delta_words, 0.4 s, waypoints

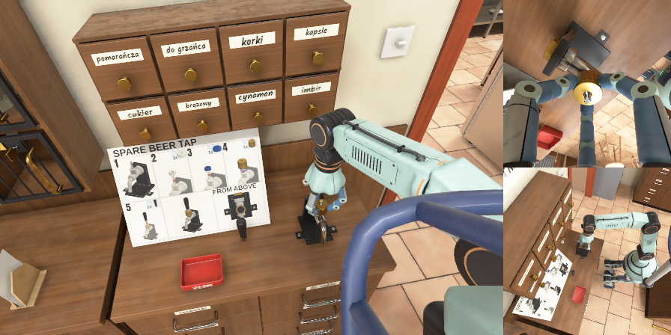R 145 614 478, 0 100 0, 28 0 -96, 29, tips 0 -22 146, 19 12 146, -19 11 146. Base. Camera 746, -4 69 72, 100 6 0

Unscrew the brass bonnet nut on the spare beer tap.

R up 1 near 1 cw 12 open 10t500495500i504502500m496502500
